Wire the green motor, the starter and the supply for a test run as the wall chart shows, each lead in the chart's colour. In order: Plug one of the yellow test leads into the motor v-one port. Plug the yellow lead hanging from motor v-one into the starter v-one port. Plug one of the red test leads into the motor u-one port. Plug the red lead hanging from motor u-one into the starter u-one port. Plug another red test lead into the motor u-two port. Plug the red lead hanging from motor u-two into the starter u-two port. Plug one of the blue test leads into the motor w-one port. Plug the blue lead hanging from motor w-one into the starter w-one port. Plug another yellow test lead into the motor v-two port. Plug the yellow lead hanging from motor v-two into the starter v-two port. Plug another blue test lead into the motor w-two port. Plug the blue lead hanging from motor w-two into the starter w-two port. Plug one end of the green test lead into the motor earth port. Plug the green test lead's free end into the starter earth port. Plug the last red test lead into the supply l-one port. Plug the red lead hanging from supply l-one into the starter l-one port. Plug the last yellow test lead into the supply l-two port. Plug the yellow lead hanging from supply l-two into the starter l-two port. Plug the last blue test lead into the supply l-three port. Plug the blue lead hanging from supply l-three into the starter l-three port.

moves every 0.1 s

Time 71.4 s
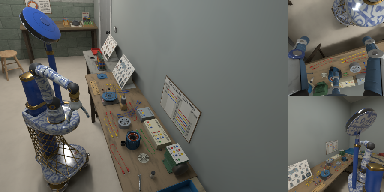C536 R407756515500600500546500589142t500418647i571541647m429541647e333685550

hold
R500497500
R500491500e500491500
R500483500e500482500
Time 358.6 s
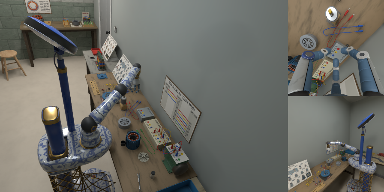C536 R511763622499600499590501544030t500477646i520511646m480511647e483712547

hold
hold
B500505500
B500511500
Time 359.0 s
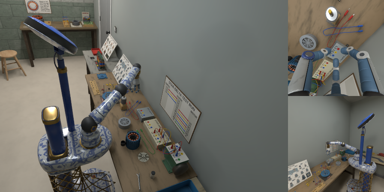C536 R511763623499600500590501544030t500477646i520511646m480511647e483712548

R499500501500500499500 B500519500
B501525500
R500500500 B501531500
B501537500
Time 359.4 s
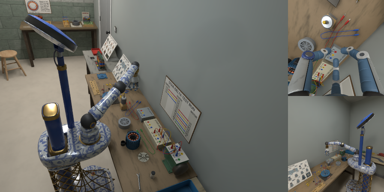C536 R508763632500600500590500544030t500477646i520511646m480511647e479711557

B501542499
B501546499
B501549500
B501551500
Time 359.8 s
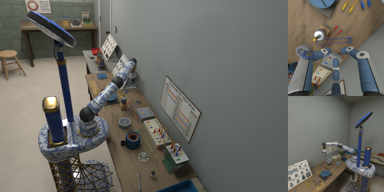C536 R501763650500600500590500544030t500477646i520511646m480511647e473711574

B501552500
B501551500
B501549500
B501547500
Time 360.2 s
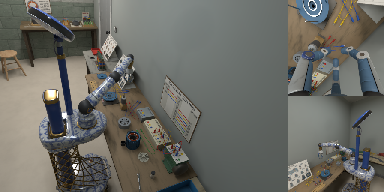C536 R493763670500600500590500544030t500477646i520511646m480511647e465711594

B501544500
B501540500
B501534500
B501528499
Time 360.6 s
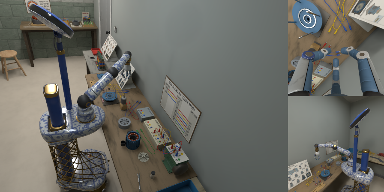C536 R487763686500600500590500544030t500477646i520511646m480511647e459711610

B501522500
B501515500
B500507500
hold
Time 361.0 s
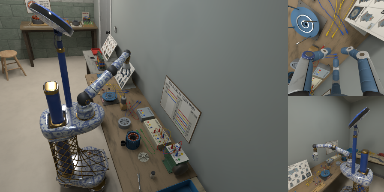C536 R485763692500600500590500544030t500477646i520511646m480511647e456711616

hold
hold
R500513499500499500500
R499526497500497500500
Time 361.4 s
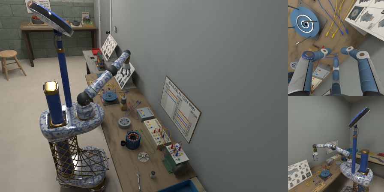C536 R485765691500600500590500545030t500477646i520511646m480511647e457711615

R500539496500496500500
R499547496500497500500
R499551495
R499551495501501500500
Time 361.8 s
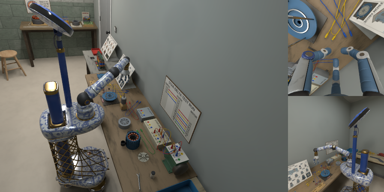C536 R485784690501600499588500548030t500477646i520511646m480511647e462713612

R499550496501502501500e513515497
R499549496501503501500e513519499
R500541498
R500529499
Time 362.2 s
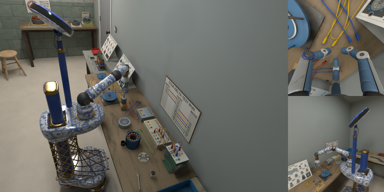C536 R484802688500600500589500545030t500477646i520511646m480511647e467720612

R500515499
hold
hold
hold
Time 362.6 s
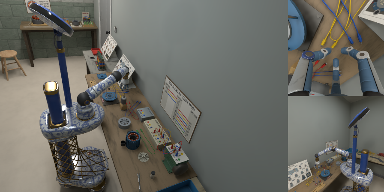C536 R484808688500600500589500545030t500477646i520511646m480511647e467721612

hold
hold
R500510500500501500500
R500521500500503500500
R501527500500503500500
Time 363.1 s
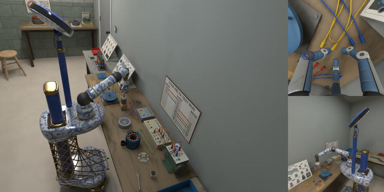C536 R484813688500600500590500543030t500477646i520511646m480511647e467723613

R501526501500503500500
R500526500
R500525500
R500520499
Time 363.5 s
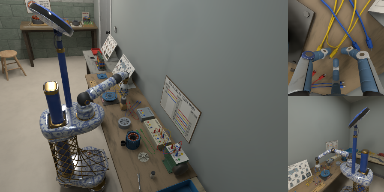C536 R485824688500600500591500541030t500477646i520511646m480511647e467729615

R500515500
R500511500
R500509500
R500510500
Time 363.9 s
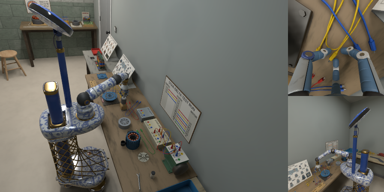C536 R485826688500600500591500541029t500478646i520511646m481511646e467731616

Rm501500500
Rt500504499i494497498m506497498
Rt500508497i489494495m511494495
Rt500514494i482490491m518490491
Rt500520490i477486484m523486484
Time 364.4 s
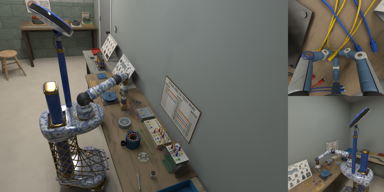C536 R484827688499600500591501541011t500483643i510507642m490506642e467732616

R501507500t500521489i477486483m523486482
Rt500520490i482488486m518487485
Rt500518491i484489488m517488487
R502506500t500517492i485490489m515489489
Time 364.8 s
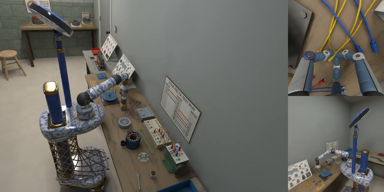C536 R484827688499600500591501541004t500485642i506505640m494506640e467732616

Rt500515493i487491491m514490490
Rt500514494i488491492m512490491
Rt500513495i489492493m511491493
R502505500t500515494i487491491m513490491
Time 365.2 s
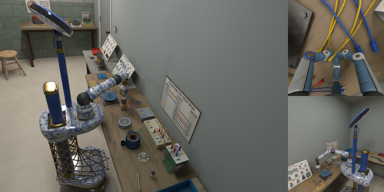C536 R484827688499600500591501541005t500485643i506505641m494506641e467732616

R502500500t500520490i481487485m519486485
R502493500t500522488i480486483m520486483
R501487500i479486483m521485482
R500481500t500521488i481488485m519486484e501490496
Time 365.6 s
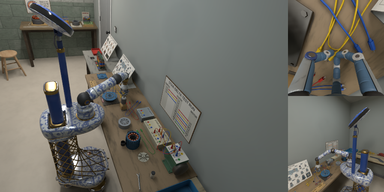C536 R484825688500600500591500541004t500486644i506505641m495506641e467730615

R500478499t500519489i483488487m517487486e502490496
R501477500t500517491i485490489m515488488
R500484500t500515492i487490491m513489490
hold
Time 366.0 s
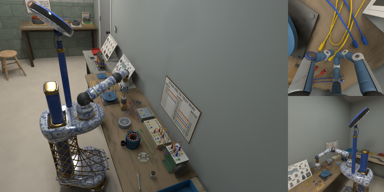C536 R484817688500600500591500541004t500486644i506505641m494506642e467725613

Rt500516492m514489490
hold
Ri486490490
R500498500t500517491
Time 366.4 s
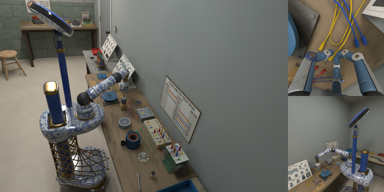C536 R484816688500600500591500541004t500486645i506505642m495506642e467725613

R499488499500502499500
R499475499501504499500t500516492i487491491
R497462496504507498500m513489490
R496453493506510498500
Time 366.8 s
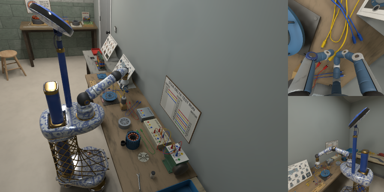C536 R484807688502600502593497536004t500486645i506505642m495506642e467718610

R494448491508513498500t500517491i485490490m515489489e497456473
R493448491509514498500t500520489i483488487m517487487e494457470
R494449490509514498500t500522487i480487484m520486484e490458470
R494449490510514499500t500523486i479486483m521485482e486460470
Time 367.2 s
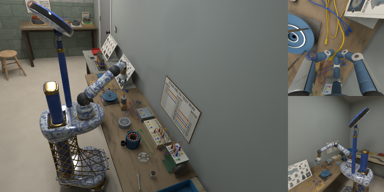C536 R482785685508599515598490516004t500486645i506505642m495506643e464699598

R494448492511514499500e483462469
R495448493512513499500
R497448496513512499500
R498449498515512499500t500520488i482487486m519486485
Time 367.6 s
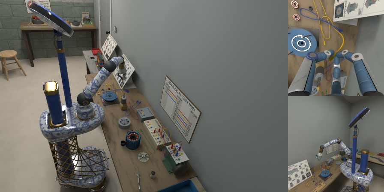C536 R480763682514594530599487495004t500486645i506505642m495506643e455684586

R498449499516511498500i482488486m518486485
R499448499516510498500t500516492i487490491m513489490e475477473
R499448499516509499500e475480475
R500449500516509499500t500517491i485489489m515488489e473482477
